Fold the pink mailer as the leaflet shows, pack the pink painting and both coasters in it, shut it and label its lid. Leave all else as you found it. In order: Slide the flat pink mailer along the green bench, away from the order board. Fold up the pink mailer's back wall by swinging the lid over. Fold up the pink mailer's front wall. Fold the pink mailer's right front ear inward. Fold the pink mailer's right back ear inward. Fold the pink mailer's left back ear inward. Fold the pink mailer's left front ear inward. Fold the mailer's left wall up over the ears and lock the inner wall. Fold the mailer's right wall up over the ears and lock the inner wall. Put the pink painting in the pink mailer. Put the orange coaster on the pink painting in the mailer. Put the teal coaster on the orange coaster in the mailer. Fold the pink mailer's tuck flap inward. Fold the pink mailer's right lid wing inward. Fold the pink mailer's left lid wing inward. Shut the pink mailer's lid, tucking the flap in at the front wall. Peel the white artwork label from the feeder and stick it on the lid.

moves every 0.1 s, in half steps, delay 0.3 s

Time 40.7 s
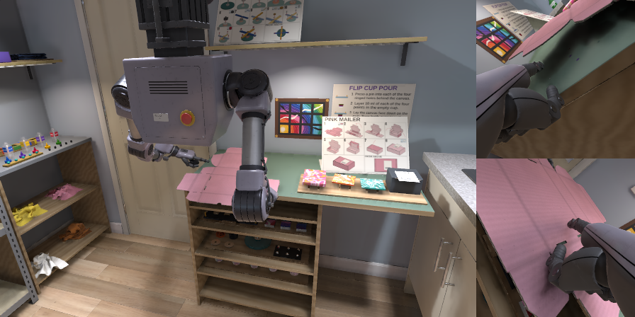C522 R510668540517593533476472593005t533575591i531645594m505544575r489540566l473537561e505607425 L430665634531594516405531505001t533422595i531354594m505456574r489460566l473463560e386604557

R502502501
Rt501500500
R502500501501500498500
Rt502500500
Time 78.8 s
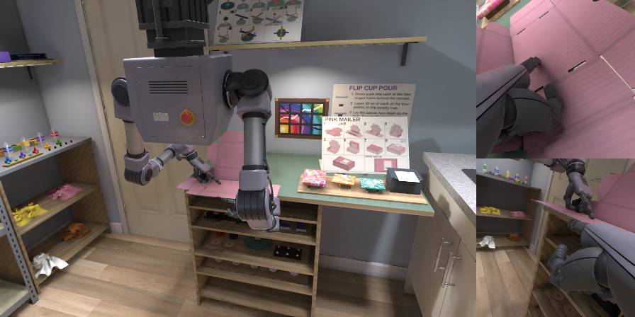C522 R485677517448584511459464584004t532576590i531646593m505543574r489540566l473537561e507607427 L445665581486599497403487522005t533423590i531349587m505457574r489460566l473463560e393621522

R508458515495500497500i501504495
R510458519491500495500i501503495
R512460525489500496500i501504495
R510466528489500496500i501503495
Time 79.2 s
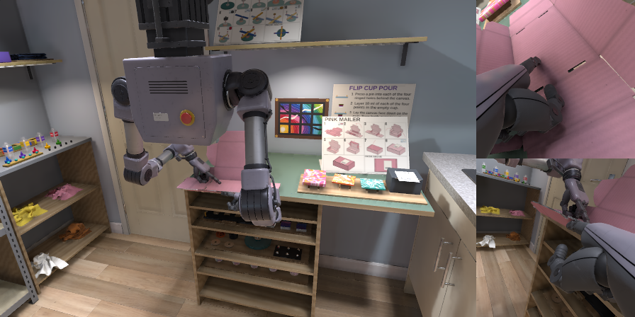C522 R486669519449586509459466585003t532576590i530643598m505543574r489540566l473537561e509606425 L445665581488599497403489522005t533423590i531349586m505457574r489460566l473463560e392621522

R511472531489500494500i501505494
R512476532489500494500i501504495
R513482534487500495500i501508490
R513486534487502495500i501509489 L489528494i499509511
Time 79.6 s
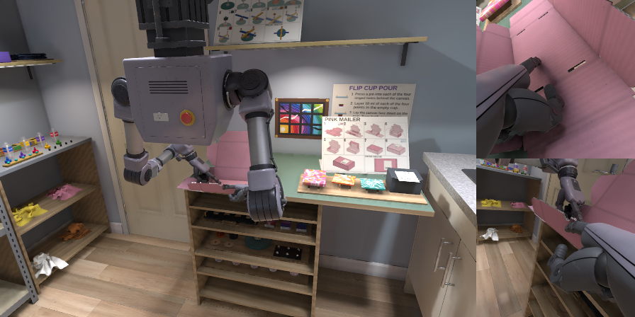C522 R488662523453588501457476587001t532576590i530639601m505543574r489540566l473537561e514607426 L445665581488599497403489522005t533423590i531350587m505457573r489460566l473463560e392621522

R511494534487502495500
R512498532485502494500
R510500528480502491500
R509498525477502488500i500502498 Li499508510
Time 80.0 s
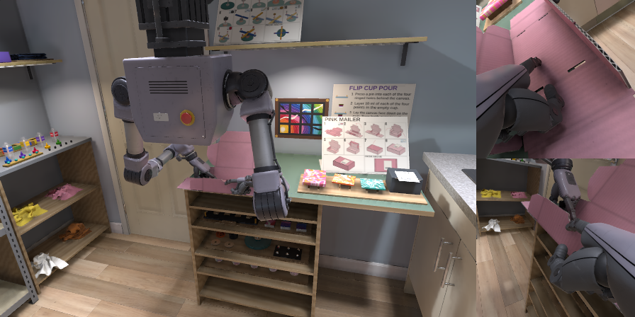C522 R491659529457590492456486589003t532576590i530643597m505543574r489540566l473537561e519611433 L445665581488599497403489521005t533423590i531350588m505457573r489460566l473463560e392621521

R507500517484502491500i500499502 Li499507510
Ri500497504 Li499507509
Ri500496504 Li499506509
Ri500496505 Li499507510
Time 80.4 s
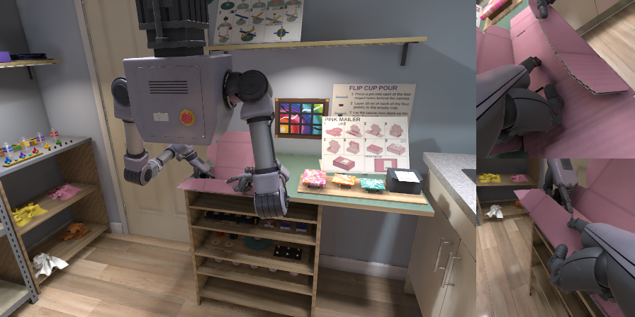C522 R493658535463591481455501590004t532576590i531645595m505543574r489540566l473537561e520616443 L445665581488599497403489521004t533423590i531350587m505457573r489460566l473463560e392621521

R501506498i500496504 Li499508510
Ri500497503 Li499509511
Ri500501498
Ri500500499
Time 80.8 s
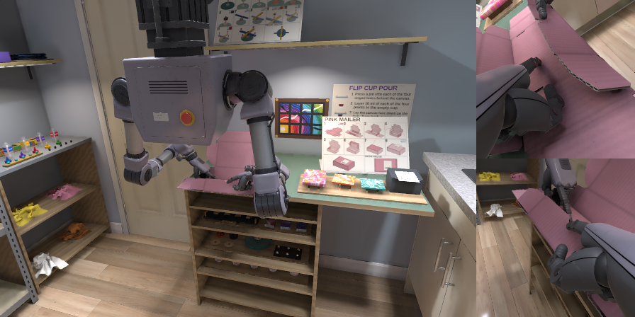C522 R493658535463591481455501589003t532576590i530643598m505543574r489540566l473537561e520616445 L445665581488599497403488520005t533423590i531350587m505457573r489460566l473463560e392621521

Ri500500499 Li499507510
hold
Ri500499502
Ri500497505 Li499509511
R502506496
R500506488509500505500i500496505
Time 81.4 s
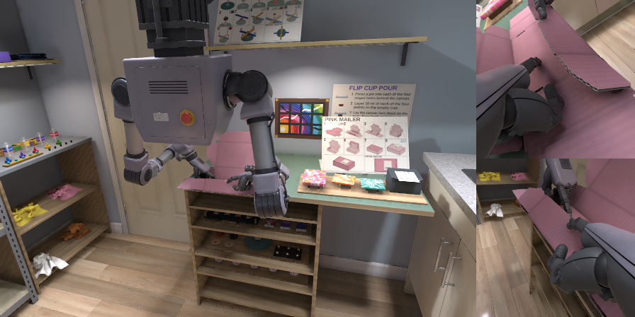C522 R493658535463591480455501589003t532576590i530644595m505543574r489540566l473537561e520616445 L445665581488599497403489520005t533423590i531350587m505457573r489460566l473463560e392621521

R497510476523496512500
R490516456528496515500i500500499 Li499507510
R485522444525500513500i501504495 Li499507509
R493528437522500510500i501504495
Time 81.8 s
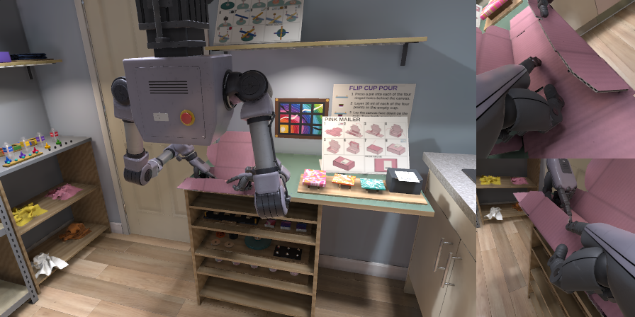C522 R493658534461591486454494589002t532576590i530642599m505543574r489540566l473537561e520616443 L445665581488599497403489521004t533423590i531350588m505457573r489460566l473463560e392621521

R513528439518496505500i501503495 Li499508510
R543518437512490495500i500500499 Li499507509
R569504444508486486500i500499501 Li499506508
R580496466506480481500i500499502 Li499505507
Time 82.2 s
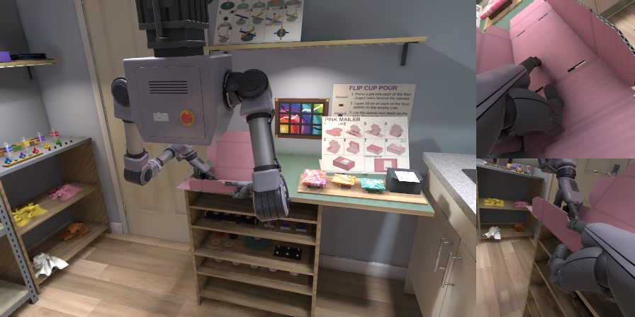C522 R491662524453588501454474585003t532576590i530645595m505543574r489540566l473537561e519609430 L445665581488599497403488521004t533423590i531350587m505457573r489460566l473463560e392621521

R583494490506476476500i500499502 Li500504506
R584492505505474473500 Li500503505
R583492507505474473500
R582494508506474472500 Li500504506
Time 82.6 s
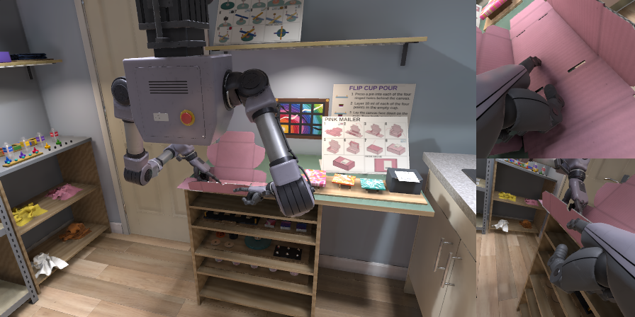C522 R506663515462593502441474577003t532576590i530644596m505543574r489540566l473537561e534600423 L445665581488599497403488521005t533423590i531350587m505457573r489460566l473463560e392621521

R581494506506474472500 Li499505508
R583492507506474472500 Li499506509
R579492506504476475500 Li499508511
R548494503502484483500 Li499508511
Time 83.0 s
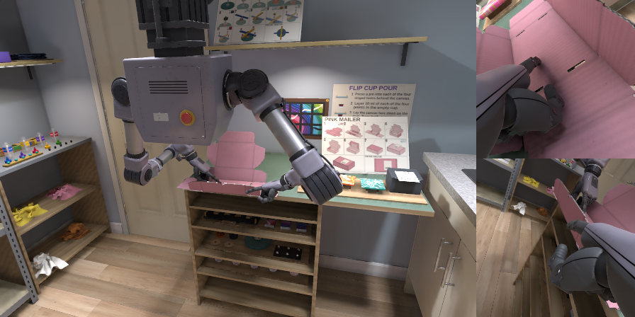C522 R525661517481598501424485563003t532576590i530643597m505543574r489540566l473537561e553595428 L445665581487599498403488521005t533423590i531350587m505457573r489460566l473463560e392621521

Li499508511
R500502496 Li499508511
R499502497
R496502500
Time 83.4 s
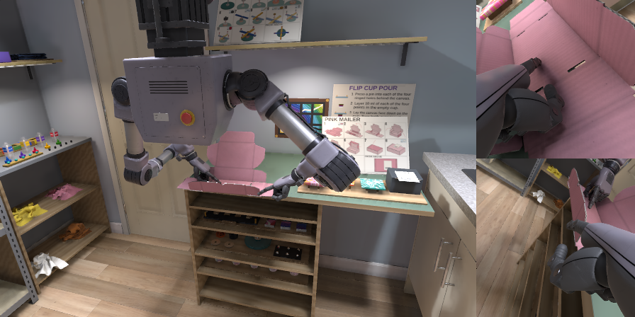C522 R538660519496600503414495551003t532576590i530643597m505543574r489540566l473537561e565588433 L445665581488599497403489521005t533423590i531350588m505457573r489460566l473463560e392621521

R476506514
R461508529501500503500
R477502538501496503500
R506492540500492500500
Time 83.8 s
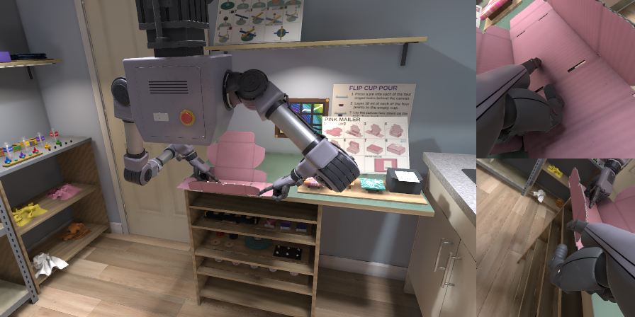C522 R538660519496600502414495551003t532576590i530643597m505543574r489540566l473537561e565588434 L445665581488599497403489521005t533423590i531350588m505457573r489460566l473463560e392621522

R516486543498490499500
R508486543500488500500
R500486546500488500500
R492488544500490500500i500500499
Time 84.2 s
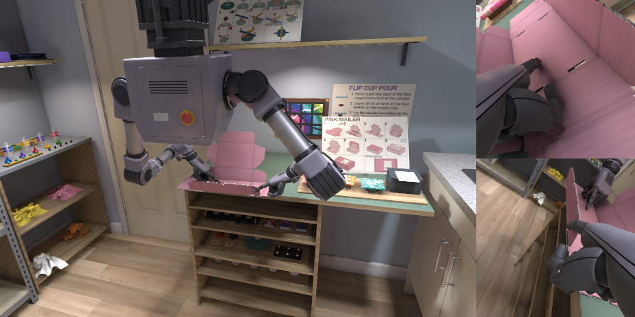C522 R535660528495600503412494547003t532576590i530643597m505543574r489540566l473537561e559598439 L445665581488599497403489521005t533423590i531350588m505457573r489460566l473463560e392621522

R484490542499492502500i500502497
R476492539499490502500i501503495
R470496534500490500500i501505494
R466500529500490500500
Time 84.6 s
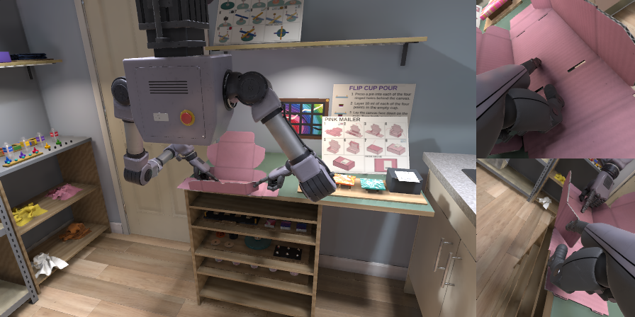C522 R534657538495600502408495540002t532576590i530641599m505543574r489540566l473537561e556605450 L445665581488599497403489521005t533423590i531350588m505457573r489460566l473463560e392621521

R462504520500490500500i500500501
R460508515500490500500i500497504
R460512506498490499500i500496505
R462514500498490499500i500496505
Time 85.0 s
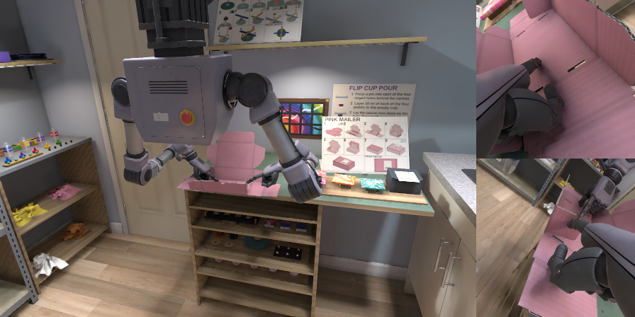C522 R528656545495600502405494532004t532576590i531645594m505543574r489540566l473537561e549612461 L445665581488599497403489521005t533423590i531350588m505457573r489460566l473463560e392621522

R464514492500490500500
R469514485500492500500i500500501
R482510488500494500500i501503496
R493504492i501505494
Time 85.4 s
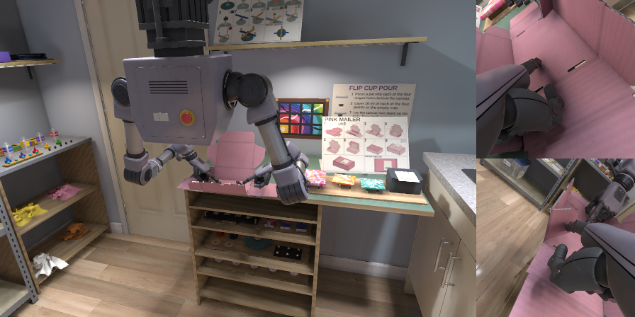C522 R520659547495600501403495525001t532576590i530641600m505543574r489540566l473537561e540617465 L445665581488599497403489521005t533423590i531350588m505457573r489460566l473463560e392621521

Ri501504495
Ri501503495
Ri501503495
Ri500502496
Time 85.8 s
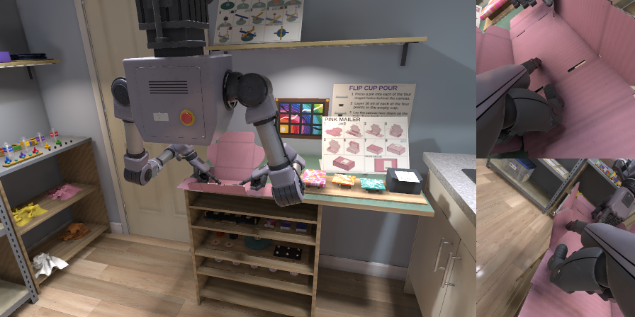C522 R517660545495600501403495522003t532576590i530644597m505543574r489540566l473537561e537618465 L445665581488599497403489521005t533423590i531350588m505457573r489460566l473463560e392621522

Ri500500501
Ri500496505
Ri500497505
R499502497i499495506
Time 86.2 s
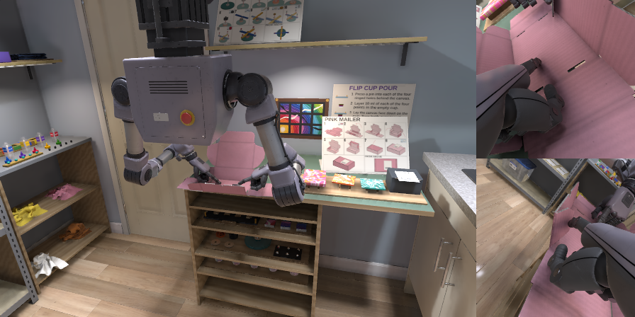C522 R517660545495600501403495522004t532576590i531646592m505543574r489540566l473537561e537618465 L445665581488599497403489521005t533423590i531350588m505457573r489460566l473463560e392621522

Ri499495506
Ri499495505
R498502495i500498502
Ri500502497
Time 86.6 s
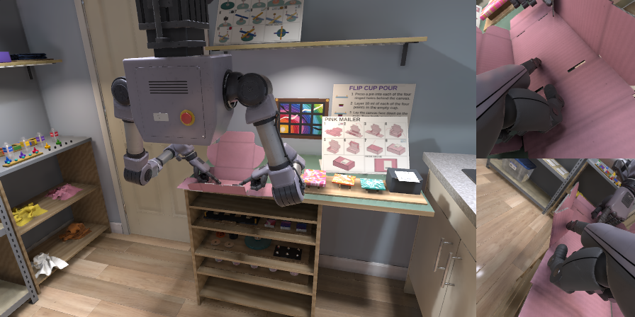C522 R517660545495600501403494522002t532576590i530642598m505543574r489540566l473537561e537618465 L445665581488599497403489521005t533423590i531350588m505457573r489460566l473463560e392621522

R498502495i501505494
Ri501506493
Ri501507491
hold
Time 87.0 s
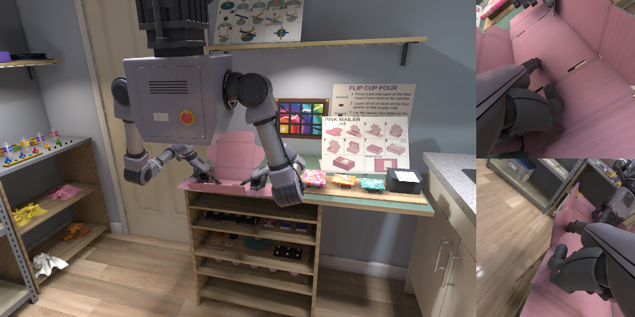C522 R517660545495600501403494522001t532576590i530640600m505543574r489540566l473537561e536618465 L445665581488599497403489521005t533423590i531350588m505457573r489460566l473463560e392621522

R502500496i500502497
R520492502500506500500i500497504
R545482506500512500500i499494508
R560480499498516499500i499494508
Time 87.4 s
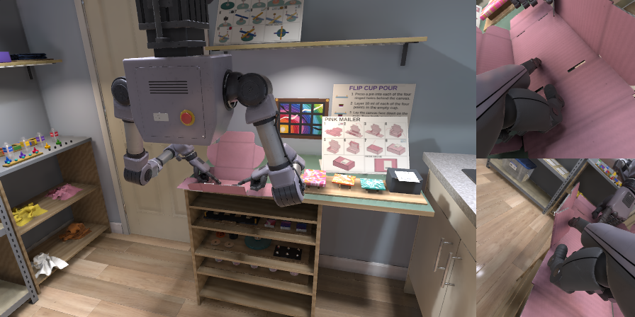C522 R516660545495600501403495522005t532576590i531647591m505543574r489540566l473537561e536618464 L445665581488599497403489521005t533423590i531350588m505457573r489460566l473463560e392621522

R561486483497518501500i500496505
R558494481500512500500i500499500
R557498495i500502498
R555502525500494500500
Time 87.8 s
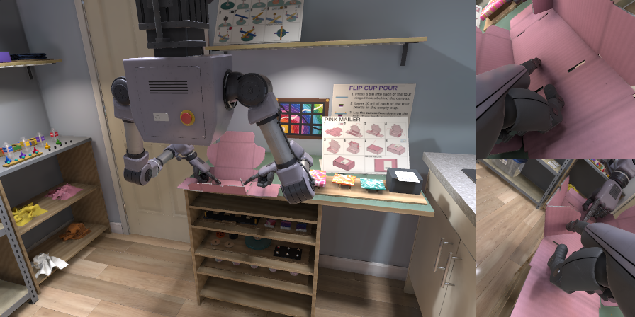C522 R526657545495600501405495531002t532576590i530642599m505543574r489540566l473537561e544615463 L445665581488599497403489521005t533423590i531350588m505457573r489460566l473463560e392621521

R557502554500484500500
R556502569500480500500
R558504573500480500500i500500499
R555504571498480499500
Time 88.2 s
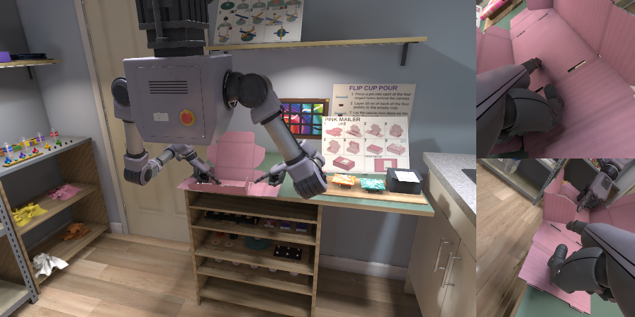C522 R538656548494600501405494531003t532576590i530643597m505543574r489540566l473537561e554610463 L445665581488599497403489521005t533423590i531350588m505457573r489460566l473463560e392621522

R554504573499480497500i500500499
R549506577501486498500
R539508578501494498500
R512516575499498497500
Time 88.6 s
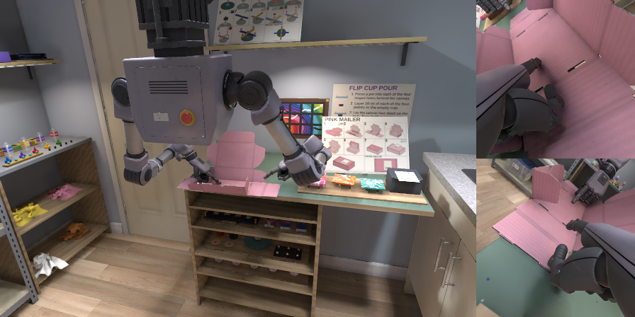C522 R551657564494600500402494516003t532576590i530643597m505543574r489540566l473537561e555610485 L445665581488599497403489521005t533423590i531350588m505457573r489460566l473463560e392621521

R486522572
R480520546
R491508516
hold
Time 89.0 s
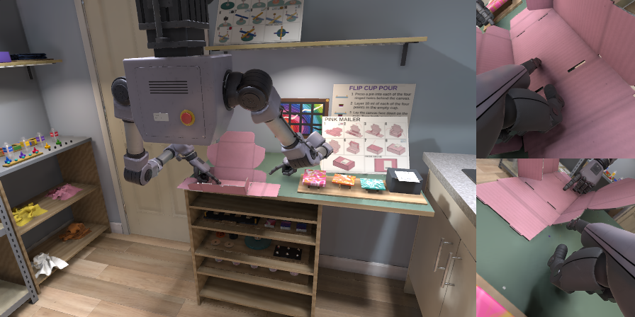C522 R556659581494600500401494511003t532576590i530643597m505543574r489540566l473537561e555603508 L445665581488599497403489521005t533423590i531350588m505457573r489460566l473463560e392621521

hold
R471510486
R449516477500502500500
R457508463500506500500
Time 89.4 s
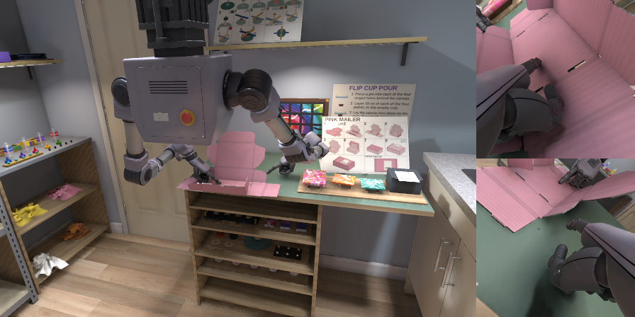C522 R554661585495600500401495511003t532576590i530643597m505543574r489540566l473537561e553601515 L445665581488599497403489521005t533423590i531350588m505457573r489460566l473463560e392621522

R487488457500510500500
R496480452499512502500
R487478452499514502500i500499502
R478480456500514500500i500497504
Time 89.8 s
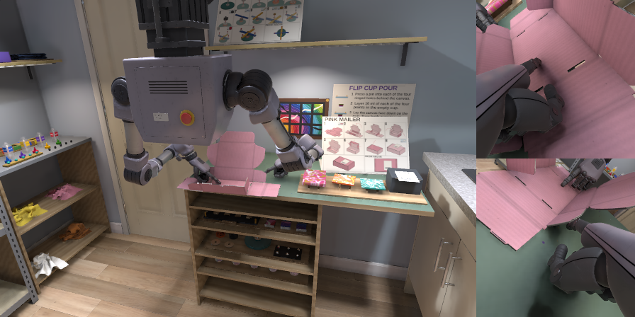C522 R547662580495600501401495514003t532576590i530643597m505543574r489540566l473537561e549607508 L445665581488599497403489521005t533423590i531350588m505457573r489460566l473463560e392621522

R471482461500512500500i500497504
R466486466499512502500i500500501
R461488472501512503500i501504496
R459494480499512502500i501507491
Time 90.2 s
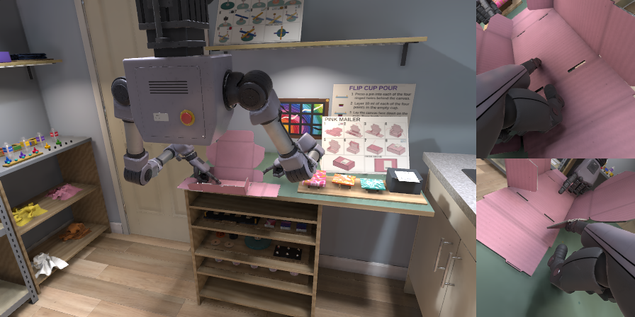C522 R544657571496600501403496524001t532576590i530640600m505543574r489540566l473537561e551611494 L445665581488599497403489521005t533423590i531350588m505457573r489460566l473463560e392621522

R456498485499512502500i501504495
R456504489499512502500i501504495
R459508496500512500500
R461512504500512500500
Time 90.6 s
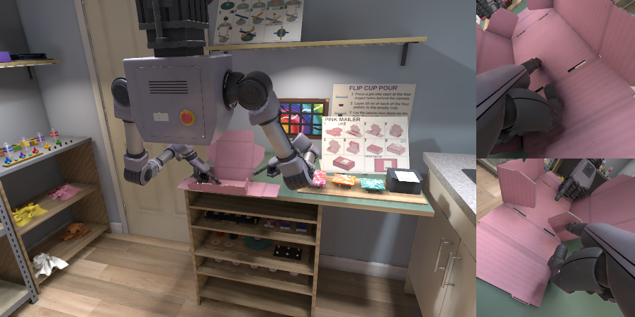C522 R536655566495600501406495534002t532576590i530642598m505543574r489540566l473537561e548614485 L445665581488599497403489521005t533423590i531350588m505457573r489460566l473463560e392621522

R464518508500512500500i501503495
R470520513500512500500i501503495
R478522515500512500500i501503495
R488514509
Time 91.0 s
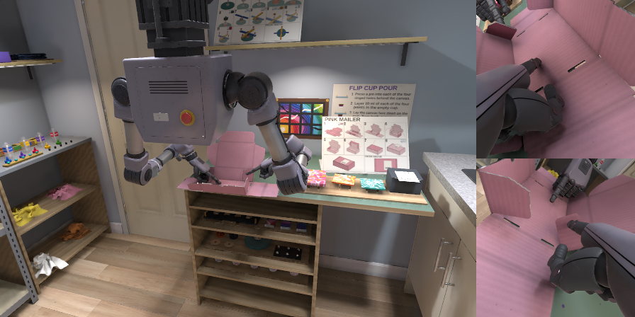C522 R527656567495600502409495542004t532576590i531646594m505543574r489540566l473537561e542616481 L445665581488599497403489521005t533423590i531350588m505457573r489460566l473463560e392621522

hold
Ri501504495
R499502497
Ri501503495
